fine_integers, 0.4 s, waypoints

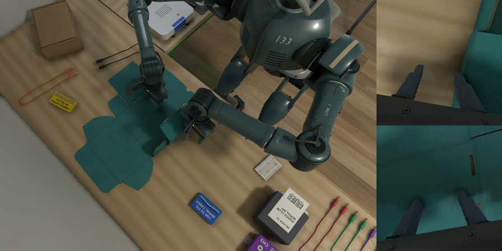R 471 -185 796, 12 0 -99, -2 -100 0, 60. L 467 36 861, 14 0 -99, -1 -100 0, 53. Base. Camera 683 260 1725, -24 -28 -93, -73 69 -2
47082,-18496,79583,31355,-282,1855,5992,46666,3603,86132,31307,-175,2190,5345,0,0,0

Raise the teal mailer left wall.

47071,-18603,78685,31365,-294,1781,6007,46687,3111,86022,31334,-177,2156,5377,-18,2,4
